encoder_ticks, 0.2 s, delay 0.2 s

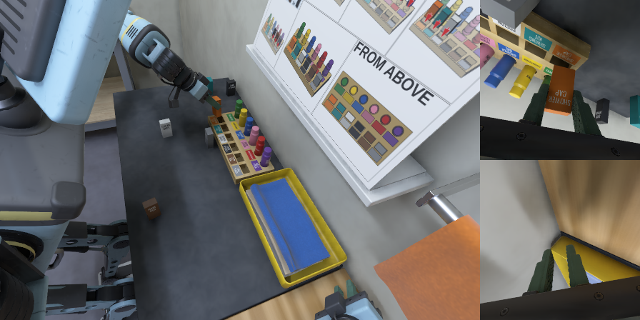R joints 117 69 -90 86 -64 37 -100, 656 -385 866, 62 49 -61, -71 0 -71, 20. L joints 147 60 -115 127 -123 65 -88, 554 267 898, 65 0 -76, -20 96 -17, 33. Torso joints 311. Base. Camera 348 -407 1440, 29 58 -77, 93 -35 9
3376,2830,1024,3028,1324,2468,906,20,3719,2729,737,3492,648,2787,1043,33,311,0,0,2048

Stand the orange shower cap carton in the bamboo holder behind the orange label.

3376,2830,1024,3028,1324,2468,906,20,3721,2691,724,3467,655,2776,915,30,311,0,0,2048
